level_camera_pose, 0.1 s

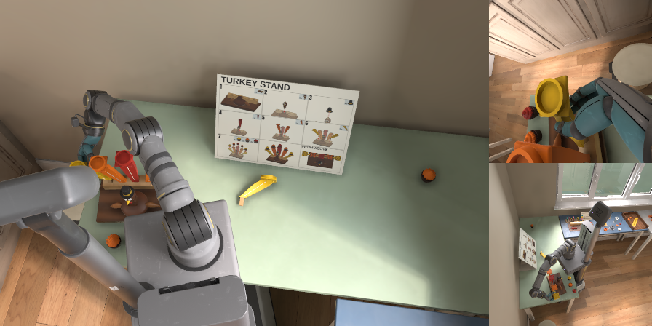R -505 1364 634, 25 23 -94, -65 76 1, 23, tips 13 21 104, 17 57 105, 3 56 105. Base. Camera 1474, -2 90 43, 100 2 0
R374841408525523406435576501023t500500500i500500500m500500500 B500500500

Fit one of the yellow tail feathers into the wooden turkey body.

R374843408525523406435576501008t501515495i500489497m500495498
